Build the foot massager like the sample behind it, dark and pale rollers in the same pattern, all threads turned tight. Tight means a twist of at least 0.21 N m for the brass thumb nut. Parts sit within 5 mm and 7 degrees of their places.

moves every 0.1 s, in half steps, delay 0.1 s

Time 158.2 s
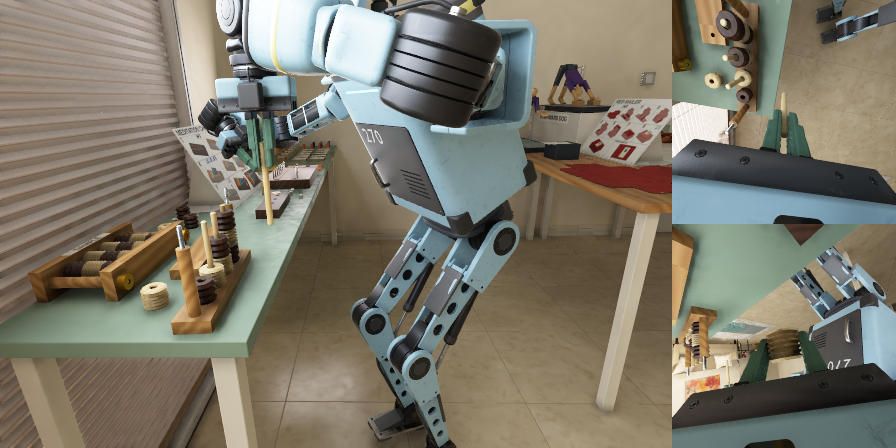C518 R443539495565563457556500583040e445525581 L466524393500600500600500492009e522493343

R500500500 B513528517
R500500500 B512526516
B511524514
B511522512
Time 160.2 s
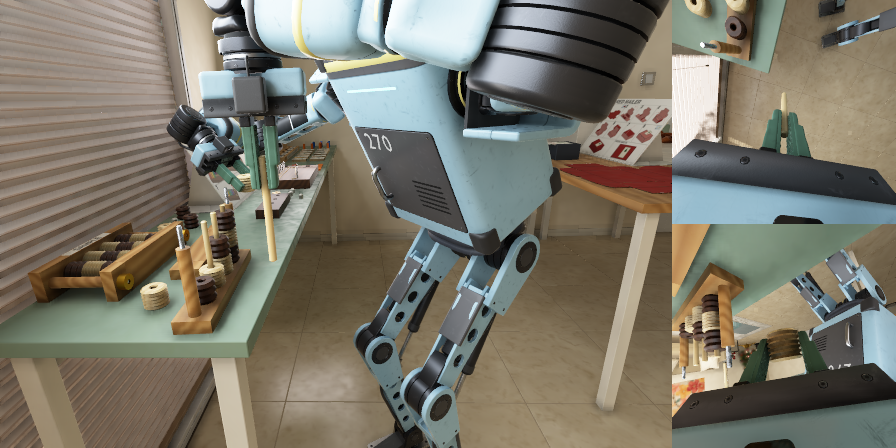C518 R443547459569563464547500588040e439527549 L468524364500600500600500502009e525487321

R507592523 L411510562e411492554
R507590523 L411514562
R506576519 L413520561
R504560511 L418526558
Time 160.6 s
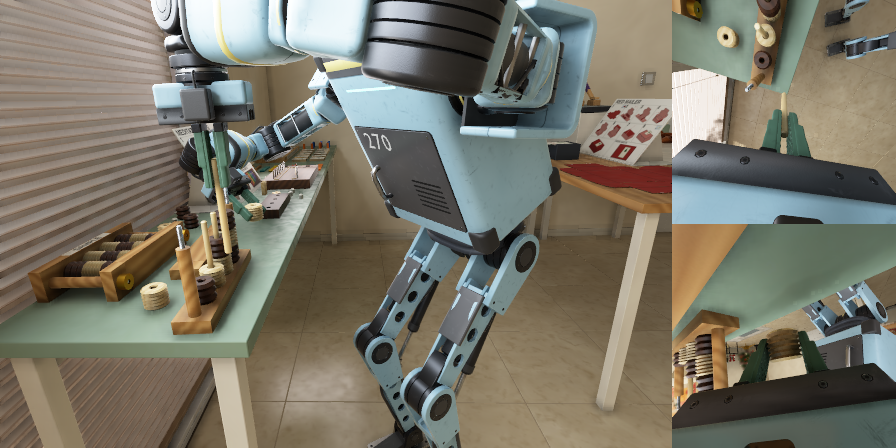C518 R444564464569562463547500588040e443530552 L450526375500600500600500502009e511486330

R501546506 L438530544
R500534502 L461530527
R500524500 L480518512
R502516498 L495506503
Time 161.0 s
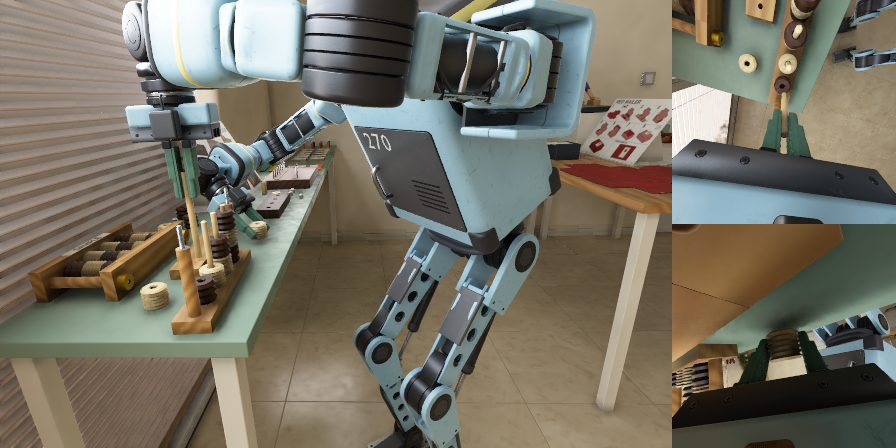C518 R444575465569562463547500588040e445533552 L437532385500600500600500502009e499489341

R500508500
hold
hold
R500504500500500500520
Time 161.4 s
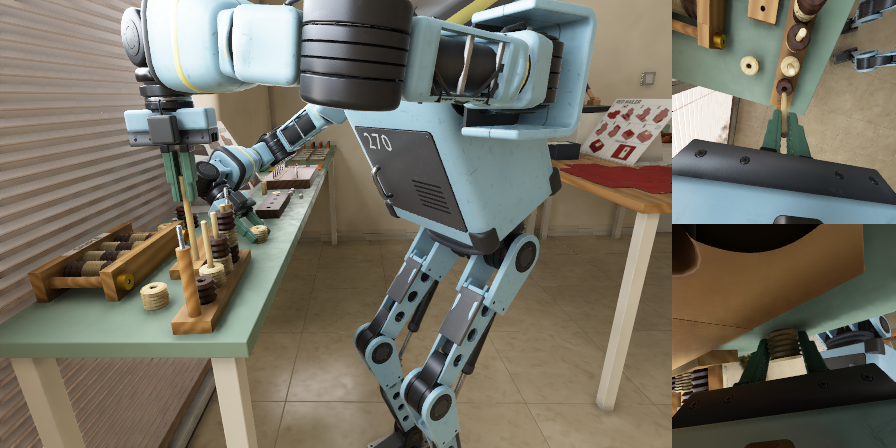C518 R445577465569562463547500588040e445534552 L436533385500600500600500502009e498489341

hold
R500500500
hold
R498494500 L500504500
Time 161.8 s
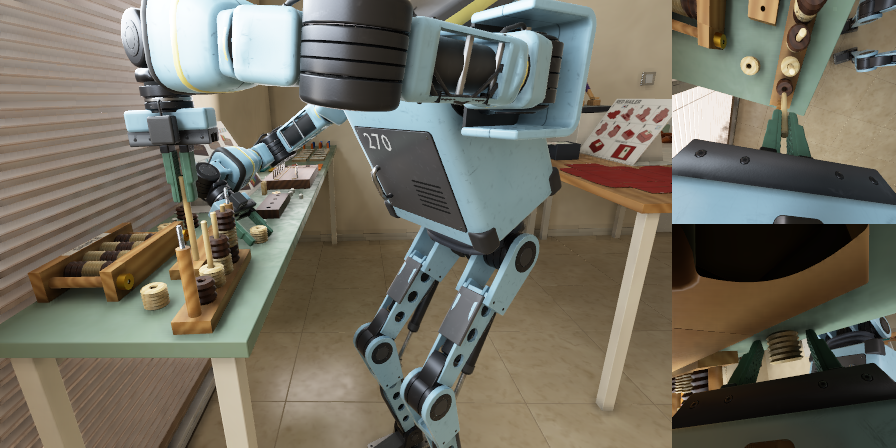C518 R445577465569562463547500588060e445534552 L436533385500600500600500502009e498489341

R498470500 L500522502
R500446500 L500540502498500498500
R500444500503496503500 L502542502
R500460500504490509500 L502534502
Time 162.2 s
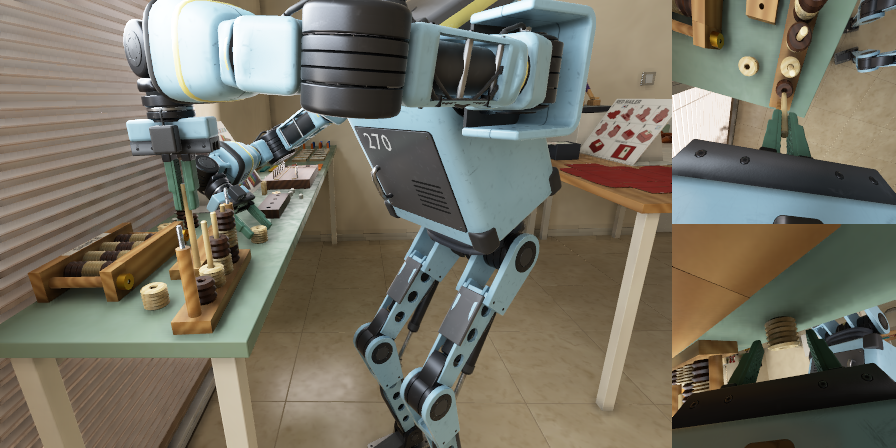C518 R445570465569563463547500588060e444531553 L436539386500600499600500502009e498493341

R500478502505480515500 L500530500
R501490504507472521500 L500532500
R501496504507470523500 L500536500
R501496504507470523500 L500540500
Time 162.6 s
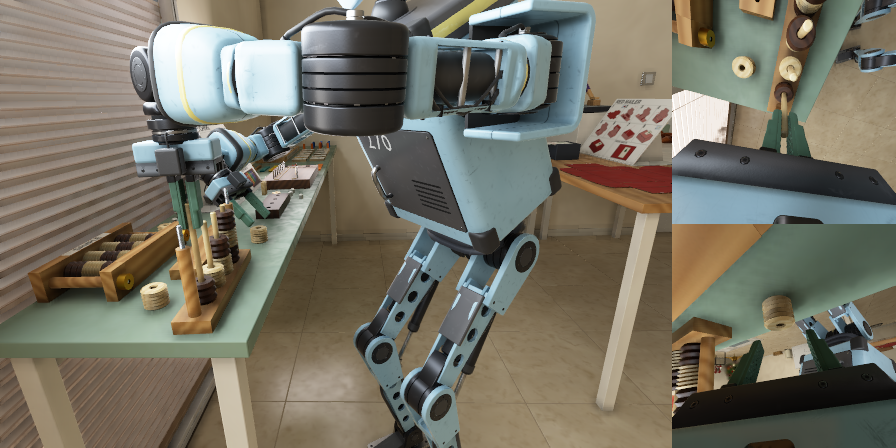C518 R445565466564573477532501595060e440530548 L436546386500600499600500502009e498496341

R501496504507472523500 L500536500
R500496502507472525500 L500528500
R498498502503470526500 L500524500
R498500502497470525500 L500524500
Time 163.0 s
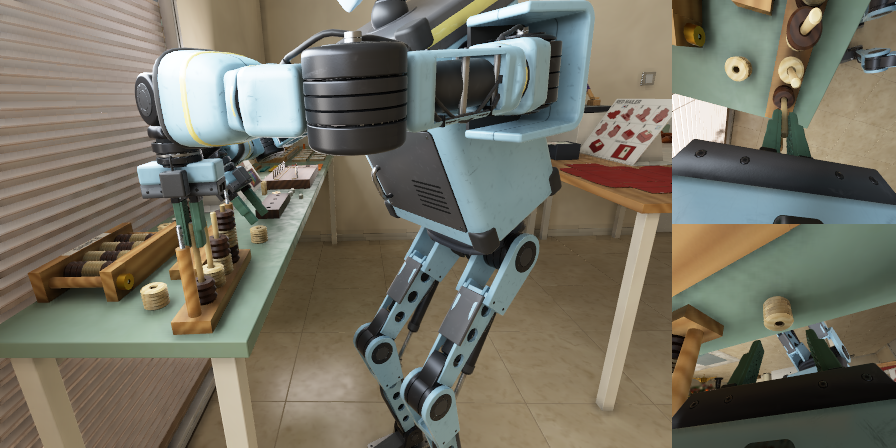C518 R445565467553585494511501599060e437529543 L436553386500600499600500502009e499500341

R496502501495472524500 L500514500
R496502501495472524500
R498502498495470524500e489486496
R498500498495470526500e485474499
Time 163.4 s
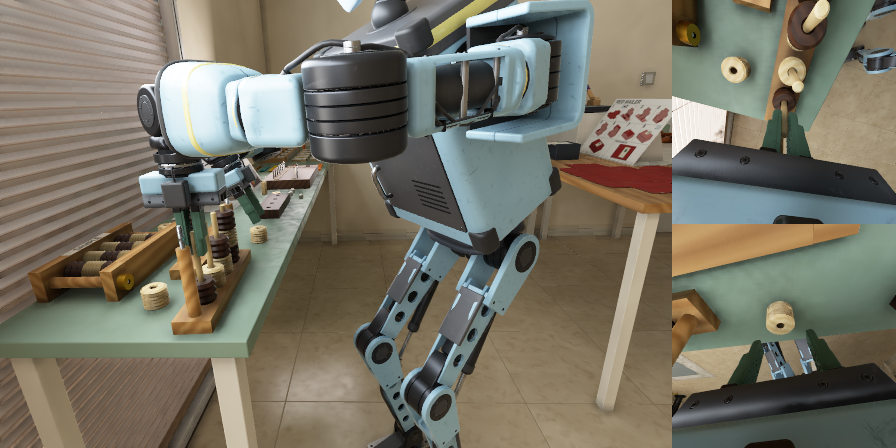C518 R444565467536593500488504599060e435528542 L436555386500600499600500502009e499501341

R496500499493472526500
R496500499493472524500
R498502498495472524500
R498500498495472524500 L500502500
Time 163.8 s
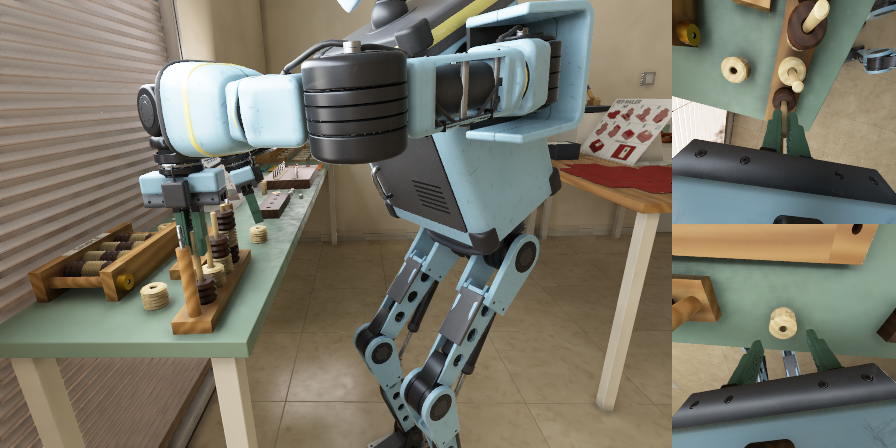C518 R444565466518598502466504594060e434525541 L436555386500600499600500502009e499501341

R498500498495472524500
R496502499496474521500
R498502498499484513500
R500500498499496504500
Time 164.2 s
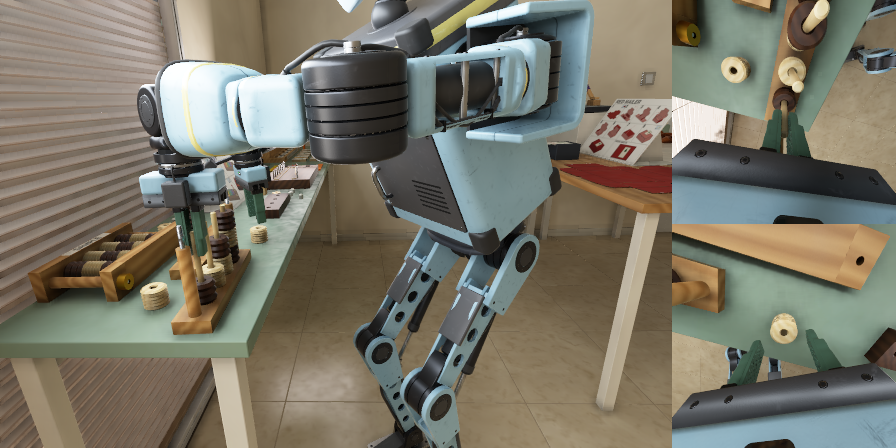C518 R443566466501600500448500585060e433525541 L436555386500600499600500502009e499501341

hold
hold
hold
L500502500500500500523
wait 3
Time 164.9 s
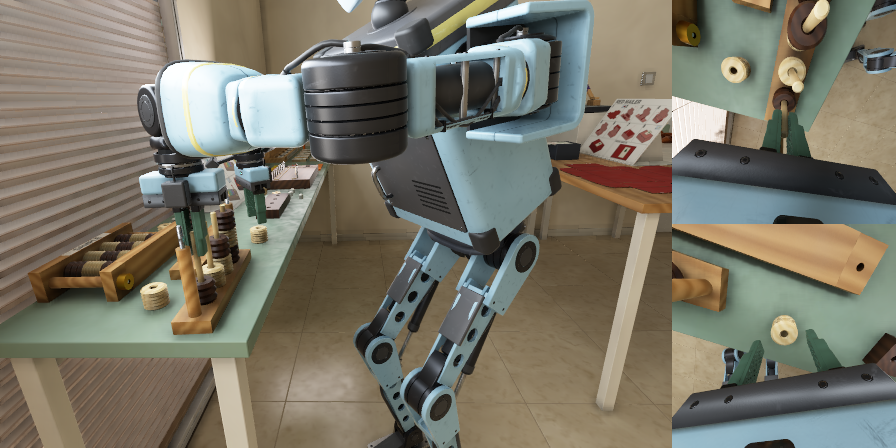C518 R443565466500600500448500585060e433525541 L436555386500600499600500502009e499501341

hold
L500500500
hold
hold
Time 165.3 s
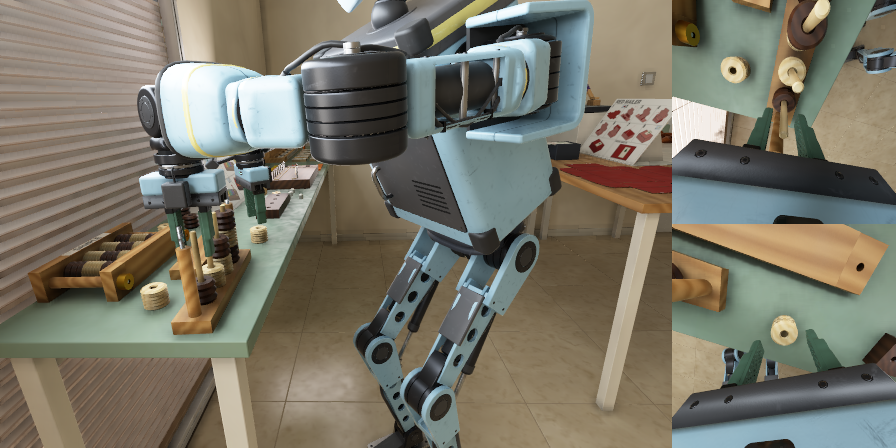C518 R443566466500600500448500585060e433525541 L436556386500600499600500502032e499501341

R500512500 L500484500
R500532500 L500460500
R500544502 L486440503496500501500
R502544502 L461434510492500500500
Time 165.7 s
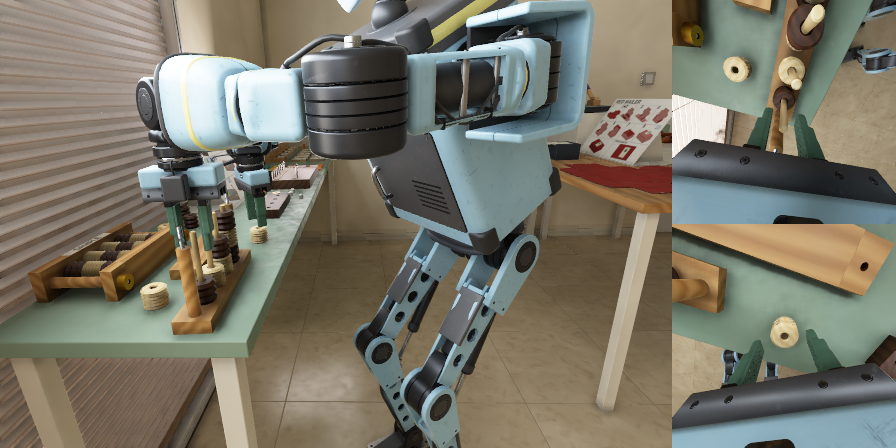C518 R443570466500600500448500585060e435527542 L436550386500600499600500502032e498497342

R500532502500500500469 L438454517485500499500
R500516500 L421490521482500500500
L421530521480500500528
L434562516484500499500
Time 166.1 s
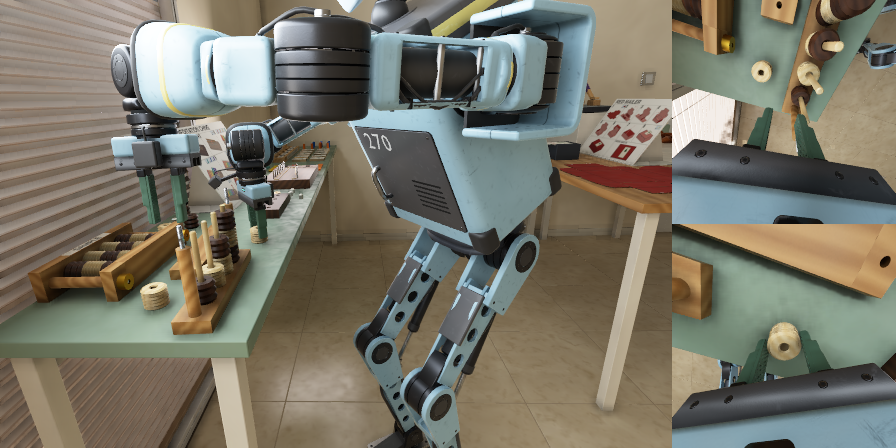C518 R443575466500600500448500585041e436529543 L424543389501599490600500502032e489492354

L453582510488500501500
L471590506492502502500
L484582503
L494564501498500502500
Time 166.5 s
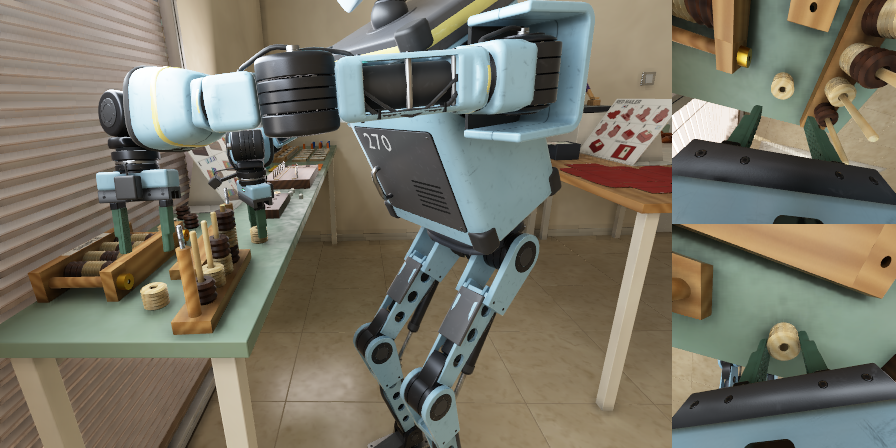C518 R443575466500600500448500585040e436529542 L413558392501598480600499501060e482499370

L498540500
L500518500
hold
hold
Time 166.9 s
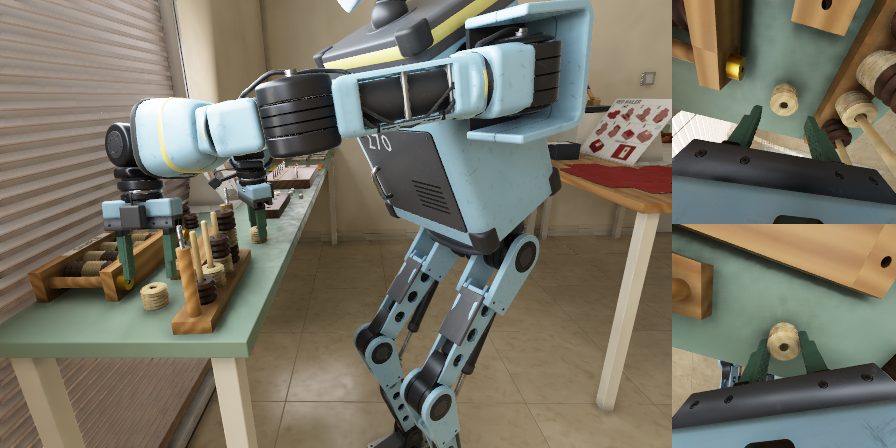C518 R443575466500600500448500585040e436529542 L413568392500598479600500501060e482504372

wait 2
R496472499500492500500 L498520500
R491444496500484500500e482472492 L498540502
R488434490500476500500 L499544504
R485436489500468500500 L498536502500500500469
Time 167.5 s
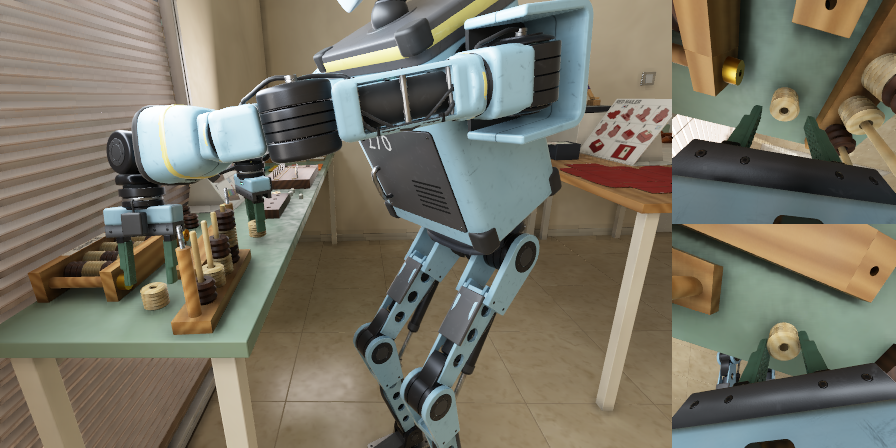C518 R442570466500600500443500582040e434526542 L412572392500598480600500501060e482506373

R483440487500464498500e478466484 L498522502
R481444488500462498500e477454488
R481448490500462500500e479450488 L500502500
R479448490500464500500e481448490
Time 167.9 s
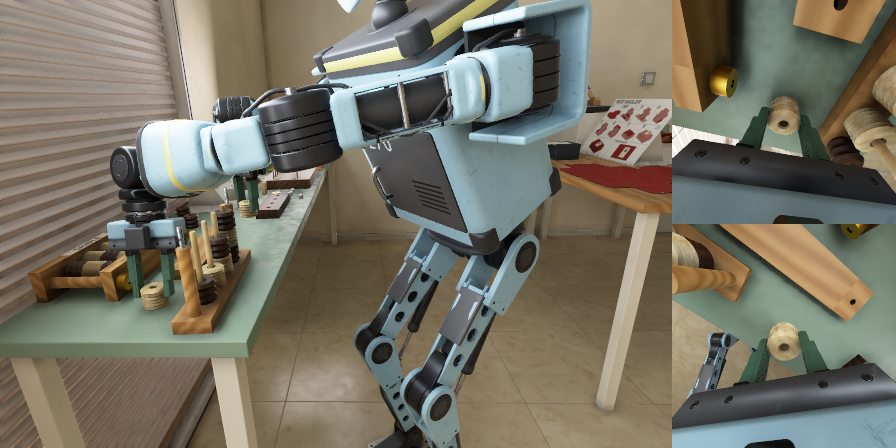C518 R439556463500600500423500564040e429518538 L412577393500598479600500501041e482508375

R481448488500464500500e484458491
R481450488500464498500e487460486
R483452487500464498500e487456488
R481450488500464500500e488450492
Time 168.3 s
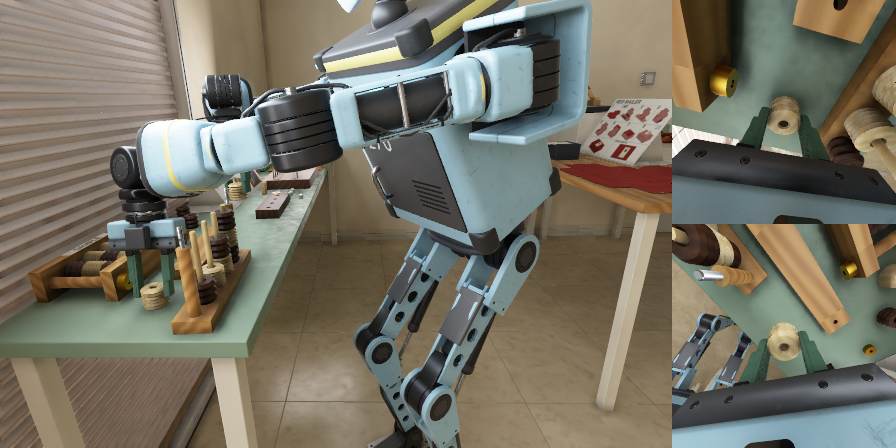C518 R435545461500600500409500540040e426508536 L412577393500598479600500501041e482508375

R481452490500462500500e492452490
R481452490500462500500e494462489
R481456490498466500500e496466489
R486462491500470500500e496466491
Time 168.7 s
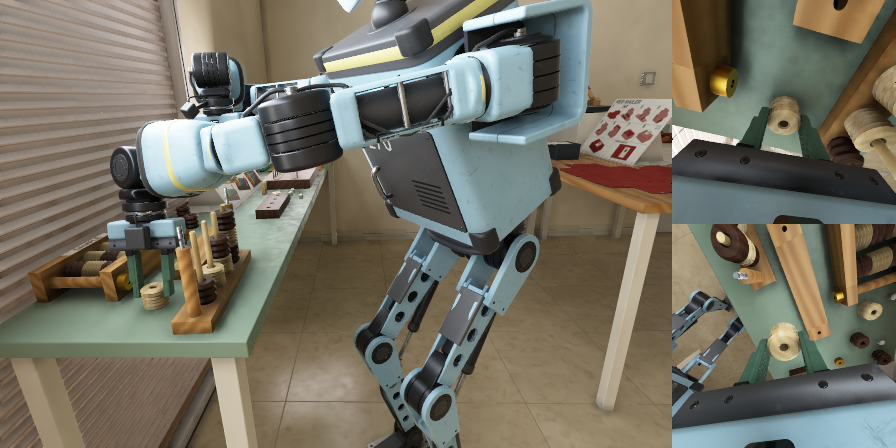C518 R431533458500600500400500510040e424496533 L412577393500598479600500501041e482508375

R491478496500482500500e498476492
R495492497
R500500500
hold
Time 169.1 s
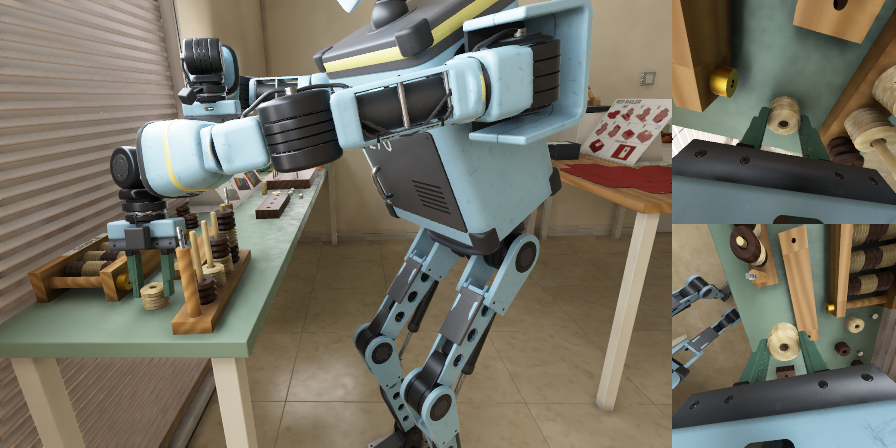C518 R429529457500600500400500499040e423493532 L412577393500598479600500501041e482508375

R501500496 L502498498
R504496469 L503474487
R509492437e484480436 L508442470
R513488409e483466412 L516420441
R516488394e486474397 L523414417
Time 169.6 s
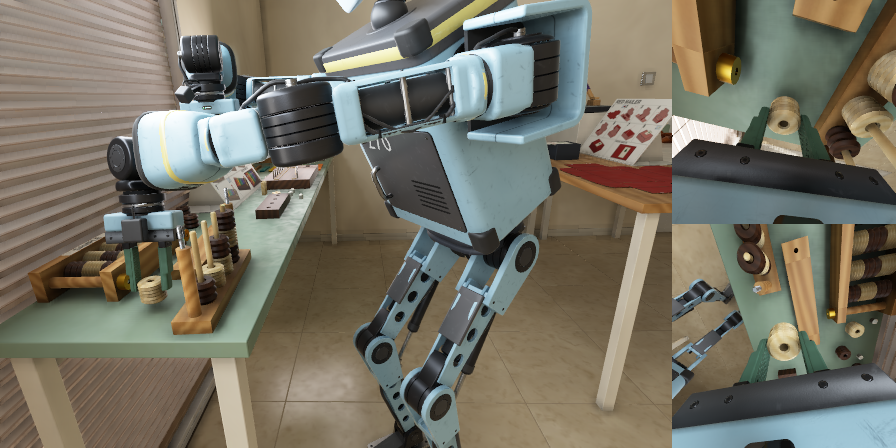C518 R430528448500600500400500499040e421489520 L413569388500598479600500501041e484502366

R517490388e493482389 L527412404
R517492388 L528414400
R518498390 L530414400
R517504398 L530418400
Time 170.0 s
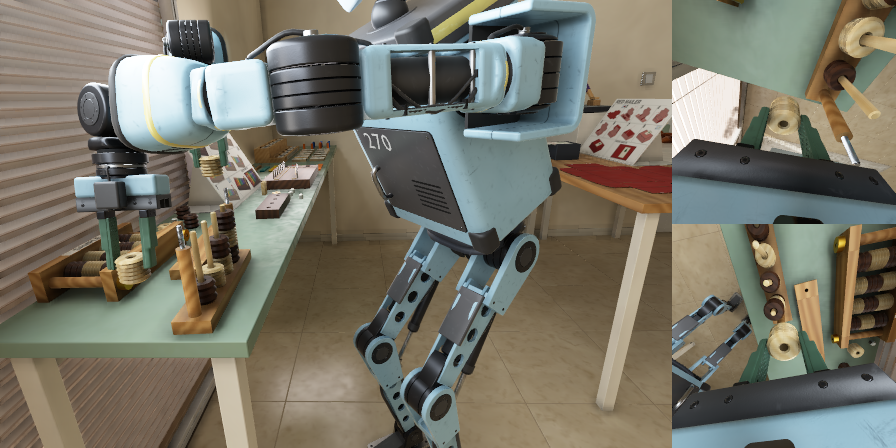C518 R434526424501600500400501499040e421487495 L419550367500598480600500501041e492492349

R512514422498500502500 L526424402
R507522447 L524432413
R503516475 L520448432
L514462452
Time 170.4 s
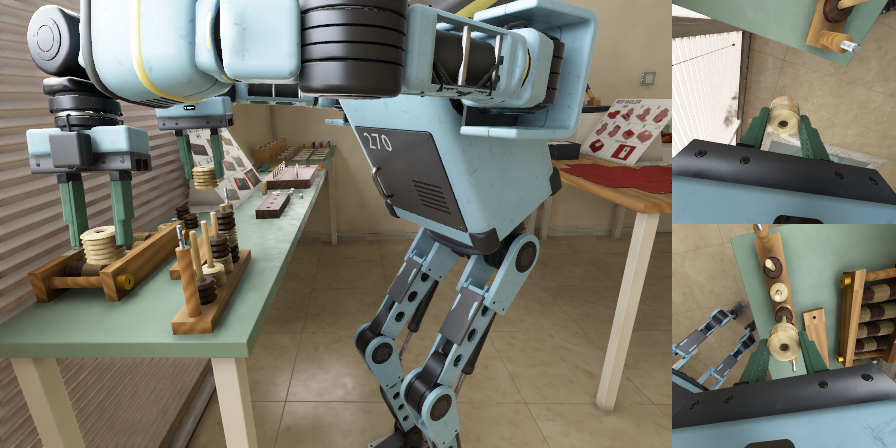C518 R437529409500600500400500499040e423488483 L425534347500598480600500501041e500485340

R500500500 L507482476
L501494494
hold
hold
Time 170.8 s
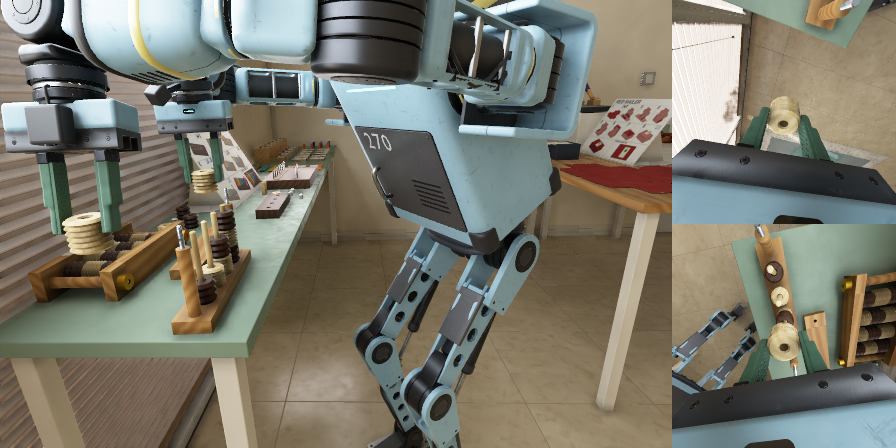C518 R437529408500600500400500499040e423488483 L426530343500598480600500501041e501484339

L500500500
hold
R500504502
R500522510
R501540516e494518518
R499544516e494516520
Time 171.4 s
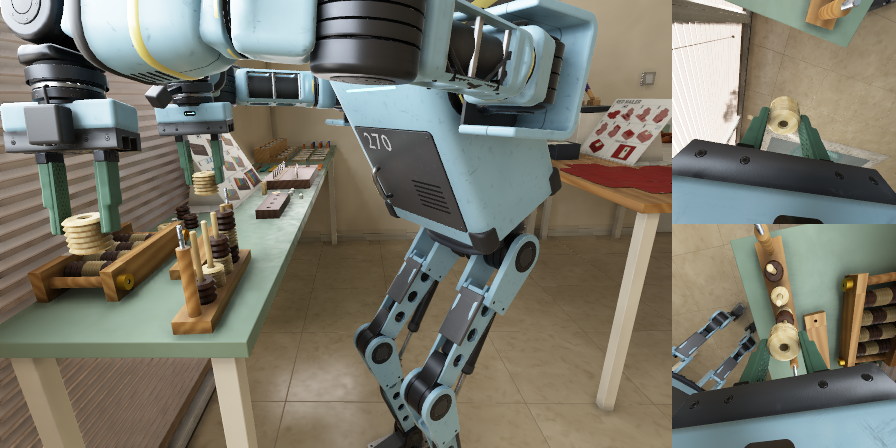C518 R437531409500600500400500499040e423489484 L426530343500598480600500501041e501484339

R501536512
R501528506
R500528502502498500500
R500536500
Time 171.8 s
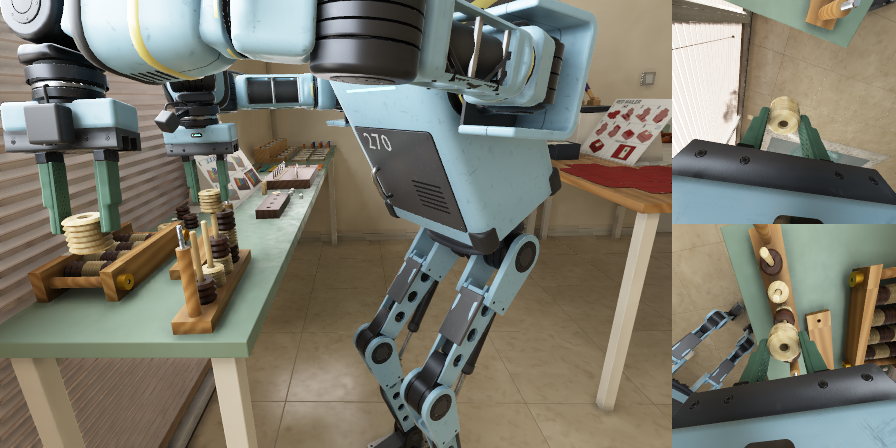C518 R437540412500600500400500499040e422494487 L426530343500598480600500501041e501484339

R500548500500500500500
R500550500
R500544500
R502526500
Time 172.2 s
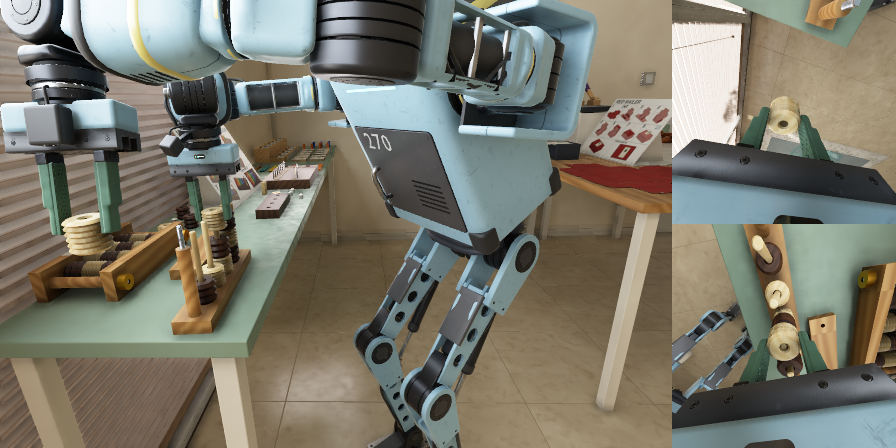C518 R437549412500600500400500499040e422498487 L426530343500598480600500501041e501484339

hold
hold
hold
R500502500500500500514
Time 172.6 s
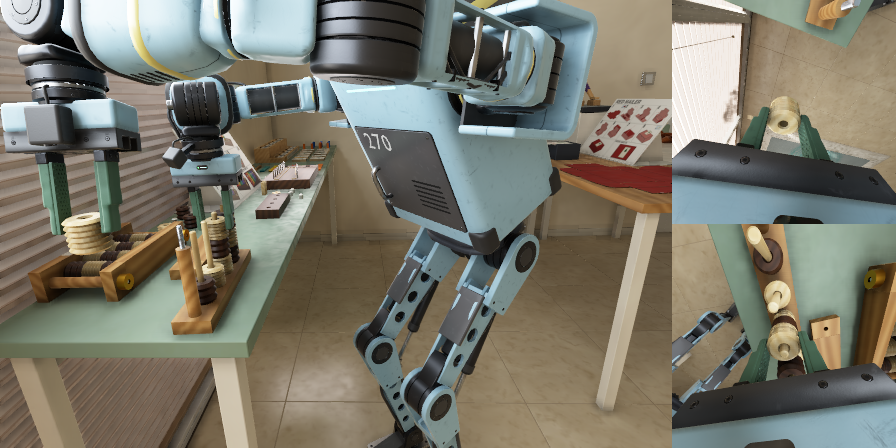C518 R437552412500600500400500499040e422500487 L426530343500598480600500501041e501484339

hold
hold
hold
R498482500 L503498516
